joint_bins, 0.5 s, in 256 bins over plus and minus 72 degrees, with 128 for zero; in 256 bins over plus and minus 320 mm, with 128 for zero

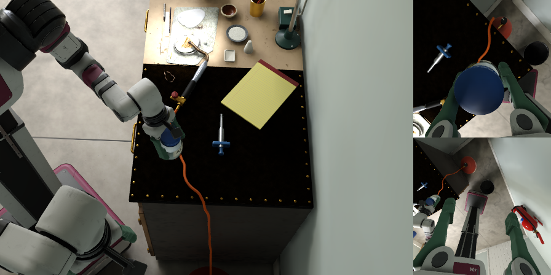R joints 109 6 11 -157 115 -158, 536 13 1326, 0 0 -100, 0 -100 0, 100. L joints -22 17 122 11 -81 18, 290 364 897, 33 9 -94, 25 -97 0, 64. Torso joints 899. Camera 768 -8 2116, -31 34 -89, 69 73 3

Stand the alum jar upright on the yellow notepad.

130 128 124 128 126 127 255 140 172 108 157 136 170 141 128
